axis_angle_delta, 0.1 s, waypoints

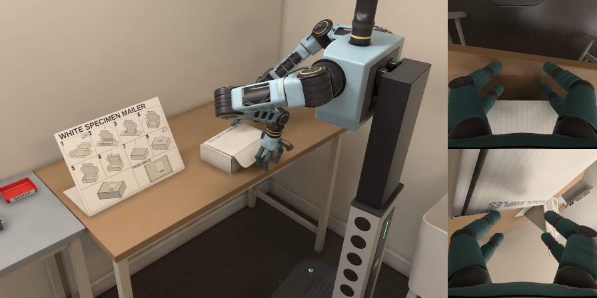R 545 -14 119, 27 79 -55, -59 59 55, 59, tips 19 -37 131, 19 38 131, -19 38 131, -19 -38 131. L 324 36 24, 12 0 -99, 2 100 0, 56, tips 19 36 131, 19 -36 131, -19 -37 131, -19 36 131. Base. Camera -428 1284 991, 52 -67 -53, -78 -62 1

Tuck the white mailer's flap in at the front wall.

right position: -0.1 0.0 -0.3; rotation: 0.35 0.83 -0.44 0.7; gripper: 6.6; thumb: 0.2 -0.6 0.0; index: 0.0 0.0 -0.1; middle: 0.0 0.0 0.0; ring: 0.0 0.0 0.0
left position: 2.6 -0.1 3.7; rotation: -0.01 -1.00 0.06 1.8; gripper: 5.7; thumb: 0.0 -0.1 0.0; index: 0.0 0.0 0.0; middle: 0.0 0.1 -0.1; ring: 0.0 0.0 0.0
base: 0.0 0.0 0.0
